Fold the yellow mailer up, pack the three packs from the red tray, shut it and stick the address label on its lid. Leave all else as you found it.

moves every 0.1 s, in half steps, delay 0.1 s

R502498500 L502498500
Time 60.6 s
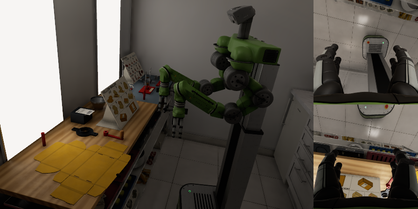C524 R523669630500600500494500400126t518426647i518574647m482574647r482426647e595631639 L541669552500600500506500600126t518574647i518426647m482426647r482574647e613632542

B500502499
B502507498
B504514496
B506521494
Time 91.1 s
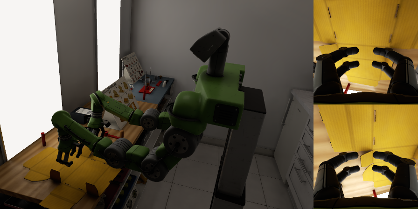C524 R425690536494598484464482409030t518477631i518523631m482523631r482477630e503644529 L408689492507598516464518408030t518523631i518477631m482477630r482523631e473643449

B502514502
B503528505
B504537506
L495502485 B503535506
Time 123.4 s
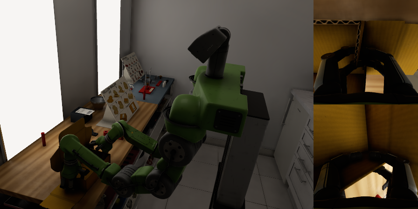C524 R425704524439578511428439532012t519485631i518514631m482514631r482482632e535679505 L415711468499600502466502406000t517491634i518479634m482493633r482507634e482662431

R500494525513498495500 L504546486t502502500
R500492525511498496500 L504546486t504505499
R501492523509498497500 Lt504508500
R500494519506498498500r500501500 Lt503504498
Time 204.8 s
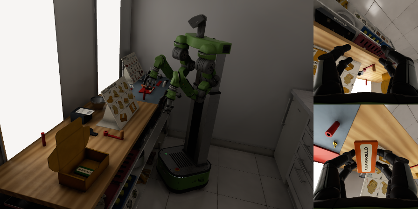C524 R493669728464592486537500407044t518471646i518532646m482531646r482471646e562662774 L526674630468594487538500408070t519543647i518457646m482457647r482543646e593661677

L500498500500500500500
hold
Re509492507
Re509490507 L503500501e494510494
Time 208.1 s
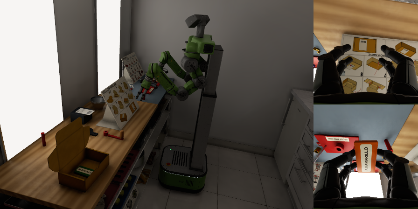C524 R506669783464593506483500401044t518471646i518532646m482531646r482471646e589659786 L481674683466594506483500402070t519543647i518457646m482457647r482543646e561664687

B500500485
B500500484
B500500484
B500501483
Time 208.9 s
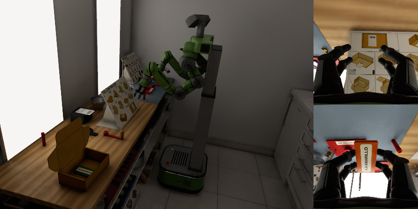C524 R511669791465593510474500404044t518471646i518532646m482531646r482471646e594659786 L477674694467594509473500404070t519543647i518457646m482457647r482543646e557664691

B500500481
B500500482
B500500482
B500500483
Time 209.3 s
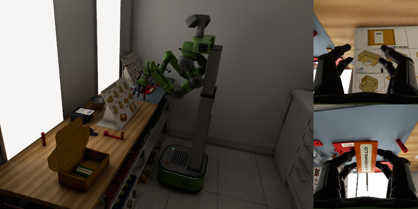C524 R514669795465593511469500405044t518471646i518532646m482531646r482471646e596659786 L475674700468594511469500405070t519543647i518457646m482457647r482543646e555664693

B500500484
B500500485
B500500485
B500500487
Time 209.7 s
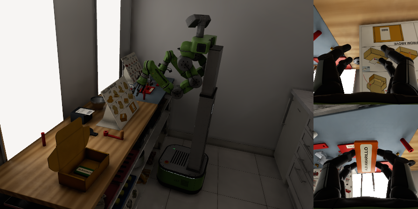C524 R517669799466593513464500407044t518471646i518532646m482531646r482471646e599659786 L473674706468594512464500407070t519543647i518457646m482457647r482543646e553664695

B500501488
B500501490
B500500491
B500500493
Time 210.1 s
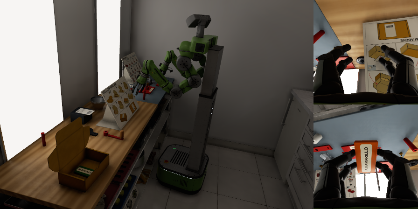C524 R519669801466593514461500408044t518471646i518532646m482531646r482471646e600659786 L472674710469594513461500408070t519543647i518457646m482457647r482543646e552664696

B500500495
B500500497
hold
hold
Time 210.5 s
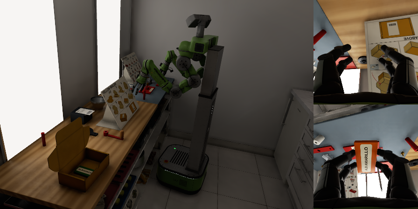C524 R520669802467593515460500408044t518471646i518532646m482531646r482471646e601659786 L472674712469594514460500408070t519543647i518457646m482457647r482543646e551664697

B500500499
hold
B500500498
B500500497
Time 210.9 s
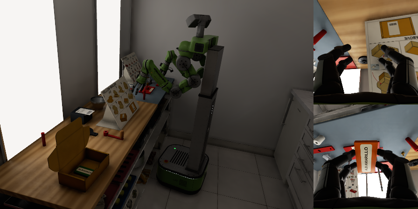C524 R521669802467593515460500408044t518471646i518532646m482531646r482471646e601659786 L472674712469594514460500409070t519543647i518457646m482457647r482543646e551664697

B500500496
B500500496
B500500496
B500500495
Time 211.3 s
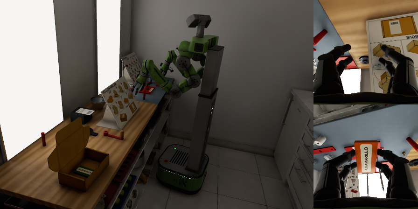C524 R521669803467593515459500409044t518471646i518532646m482531646r482471646e602659786 L472674713469594514458500409070t519543647i518457646m482457647r482543646e551664697

B500500494
B500500494
B500500494
B500500493
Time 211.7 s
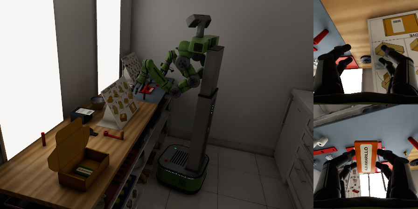C524 R522669804467593516457500410044t518471646i518532646m482531646r482471646e602659786 L472674715469594515457500410070t519543647i518457646m482457647r482543646e550664698

B500500492
B500500492
B500500492
B500500492
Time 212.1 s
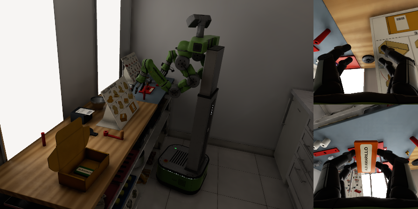C524 R524669806467593516455500411044t518471646i518532646m482531646r482471646e604659786 L471674718469594515455500411070t519543647i518457646m482457647r482543646e550664699

B500500491
B500500491
B500500491
B500500491
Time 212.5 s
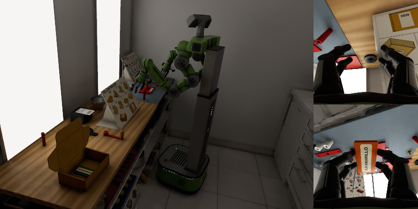C524 R526669808468593517453500412044t518471646i518532646m482531646r482471646e605659786 L471674721470594516453500412070t519543647i518457646m482457647r482543646e549664700

B500501490
B500501490
B500500491
B500500491
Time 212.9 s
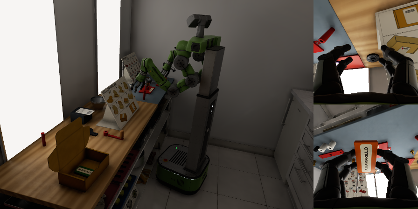C524 R528669810468593518451500413044t518471646i518532646m482531646r482471646e606659785 L470674724470594517451500413070t519543647i518457646m482457647r482543646e548664701

B500500491
B500500490
B500500491
B500500491
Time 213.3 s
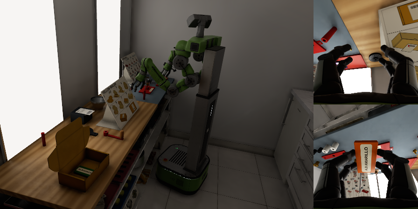C524 R530669812469593519448500415044t518471646i518532646m482531646r482471646e608659785 L470674728471594518448500415070t519543647i518457646m482457647r482543646e547664703

B500500492
Rt500514497i500479494r500519496 B500500491
B500500492
B500500492
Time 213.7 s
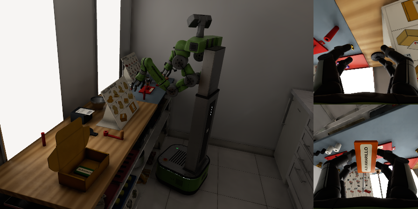C524 R532669813469593520446500416044t518471647i518531646m482531646r482470647e609659784 L470674731471594519446500416070t519543647i518457646m482457647r482543646e546664704

B500500493
B500500493
B500500494
Rr500520494 B500500494
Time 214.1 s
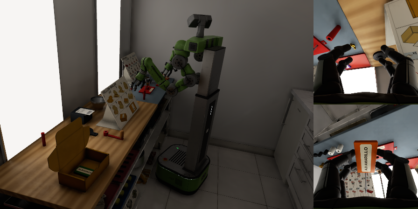C524 R534669814470593520445500417044t518471647i518531646m482531646r482470647e610659784 L470674734472594519444500417070t519543647i518457646m482457647r482543646e546664705

B500500494
B500500495
B500500496
B500500497
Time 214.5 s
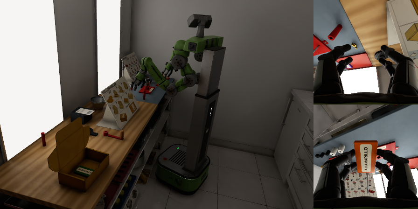C524 R535669815470593521443500418044t518471647i518531646m482531646r482470647e611659784 L470674736472594519443500418070t519543647i518457646m482457647r482543646e545664706

B500500497
B500500497
hold
hold
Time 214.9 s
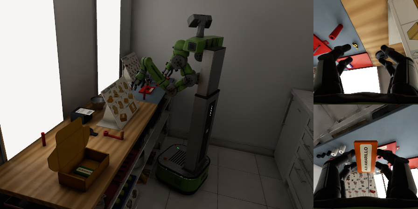C524 R536669816470593521443500418044t518471647i518531646m482531646r482470647e611659784 L470674737472594520442500418070t519543647i518457646m482457647r482543646e545664706

B500500499
B500500492
B500500478
B500501461
B501501446
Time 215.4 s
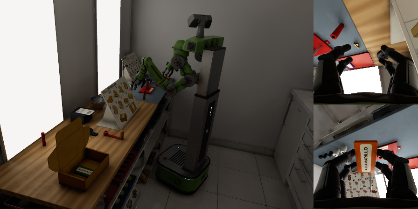C524 R539669818471593522439500421044t518471647i518531646m482531646r482470647e614659783 L470674742473594521439500421070t519543647i518457646m482457647r482543646e543664709

B501501435
B500500432
B500500435
B500500443
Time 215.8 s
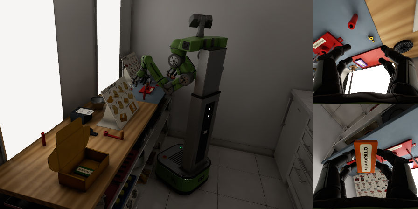C524 R552669826475593526428500431044t518471647i518531646m482531646r482470647e621659780 L473674761477594525427500431070t519543647i518457646m482457647r482543646e540664717

B500501456
B500500474
hold
hold
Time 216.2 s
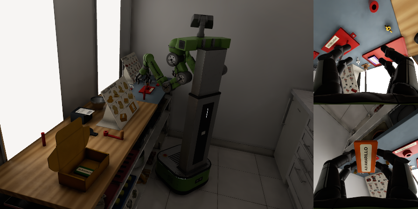C524 R565669831478593529419500441044t518471647i518531646m482531646r482470647e627659776 L478674777480594527419500441070t519543647i518457646m482457647r482543646e539664724

hold
hold
hold
E507501
E529506
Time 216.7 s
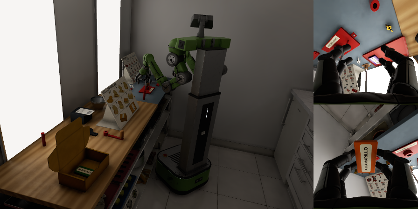C524 R565669831479593529419500441044t518471647i518531646m482531646r482470647e627659776 L478674777480594528419500441070t519543647i518457646m482457647r482543646e539664724

E561513
E595520
E617524
E623525
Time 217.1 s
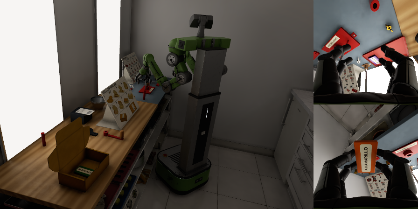C524 R565669831479593529419500441044t518471647i518531646m482531646r482470647e627659776 L478674777480594528419500441070t519543647i518457646m482457647r482543646e539664724

E610522
E580516
hold
hold
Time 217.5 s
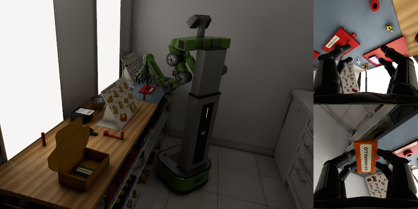C524 R565669831479593529419500441044t518471647i518531646m482531646r482470647e627659776 L478674777480594528419500441070t519543647i518457646m482457647r482543646e539664724

hold
hold
hold
hold
hold
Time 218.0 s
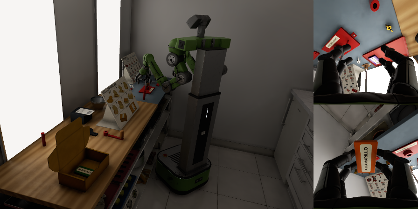C524 R565669831479593529419500441044t518471647i518531646m482531646r482470647e627659776 L478674777480594528419500441070t519543647i518457646m482457647r482543646e539664724

Re500502500 L458504514496486495500t500498500i500503500m500503500r500497500e468482524
L414508529494472488500t500492499i500511499m500511499r500489499
L392510540492464487500t500497500i500504500m500504500r500496500
L394512547492462487500t500500501i500499500m500499500r500501500
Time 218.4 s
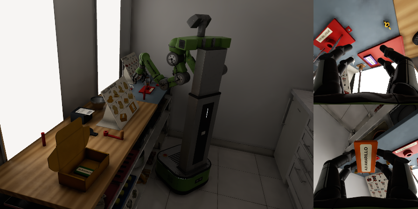C524 R565669831478593530419500441044t518471647i518531646m482531646r482470647e627659776 L464676782483596521429503429058t519538646i518464646m482464646r482537646e527659732

L402508560492462487500t500503501r500504501
L411504571492462487500
L418500579491464489500
L421502581493464490500
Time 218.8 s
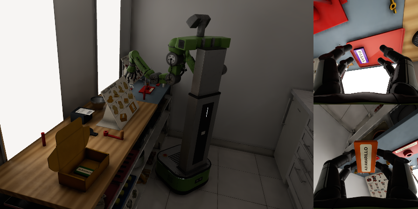C524 R565669831479593530419500441044t518471647i518531646m482531646r482470647e627659776 L445678795490599510451504413065t519541647i518459646m482460647r482541647e507651748

L422510580493462490500
L427526576494464491500
L444556556498476493500
L465578534
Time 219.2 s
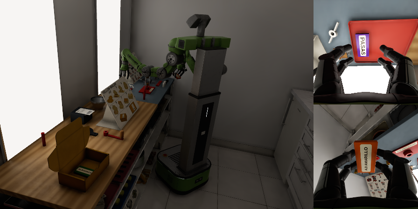C524 R565669831479593530419500441044t518471647i518531646m482531646r482470647e627659776 L432683809496600503471501404065t519541647i518459646m482459647r482541647e493644760

L487560515503496502500
Rt500515496i500480495m500479495r500521494
L503500500
hold
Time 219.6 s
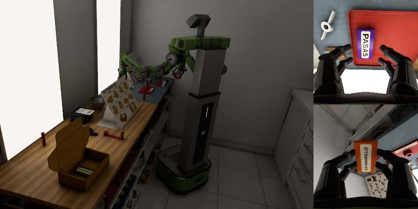C524 R565669831479593530419500441044t518471647i518531646m482531646r482470647e627659776 L429692812497600503474502404065t519541647i518459646m482459647r482541647e490645763

L500504500
L498530499
L498556499
L501562498
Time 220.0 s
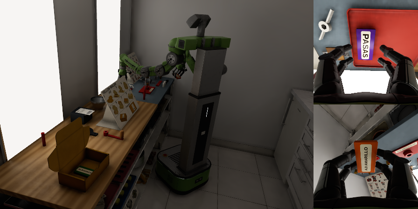C524 R565669831479593529419500441044t518471647i518531646m482531647r482470647e627659776 L428699812496600503473502404065t519541647i518459646m482459647r482541647e491647763

L501550498
L501530496
L500514490
L500506490
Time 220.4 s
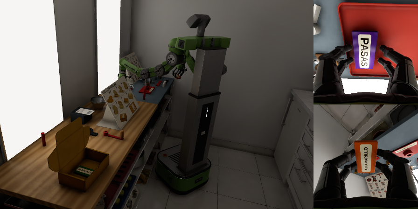C524 R565669831479593529419500441044t518471647i518531646m482531647r482470647e627659776 L428706811496600503473502404065t519541647i518459646m482459647r482541647e491650762

L502508494
L501506498
L501502498
hold
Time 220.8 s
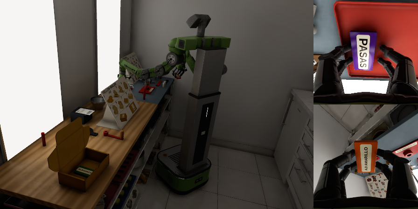C524 R565669831479593529419500441044t518471647i518531646m482531647r482470647e627659776 L428707811496600503474502404066t519541647i518459646m482459647r482541647e491650762

Lt500500499
Lt500497499i500503500m500503500r500497500
Lt500495500i500505500m500505500r500495500
Lm500501500
Lt500495500i500505500m500499500r500495500
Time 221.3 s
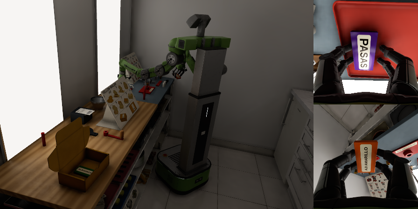C524 R565669831479593529419500441044t518471647i518531646m482531647r482470647e627659776 L428707811496600503474502404062t519540646i518461646m482461647r482538647e491650761

Lt500495500i500505500r500495500
Lt500495500i500505500r500495500
Lt500495500i500505500m500499500r500495500
Li500499500r500499500
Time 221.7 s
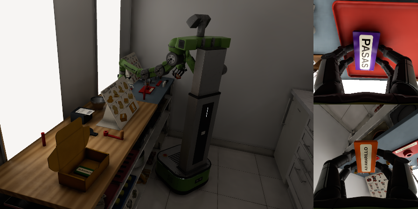C524 R565669831479593529419500441044t518471647i518531646m482531647r482470647e627659776 L428707810496600503474502404057t519538647i518465647m482460647r482533647e491650761

Lt500495500i500499500
Lt500495500
Lt500495500
Lt500495500
Lt500494500
hold
hold
Lt500494499
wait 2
Li500508499m500508499r500492498
Lt500489498i500516497m500516498r500484496
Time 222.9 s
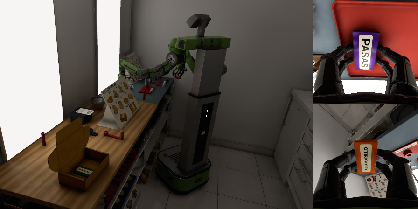C524 R565669831479593530419500441044t518471647i518531646m482531647r482470647e627659776 L427707810496600503473502404053t519533647i518464647m482460647r482533647e491650762

Lt500484496i500523495m500522496r500479494
Li500521495m500518497
hold
Lm500516497
L504498501
L504488501
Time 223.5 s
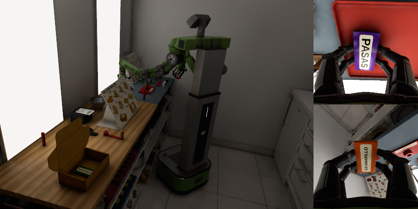C524 R565669831479593530419500441044t518471647i518531646m482531647r482470647e627659776 L428707811496600503473502404050t519532646i518466646m482465646r482531646e491650761

L503472500
L505434496
L511402491
L519386484500502503500
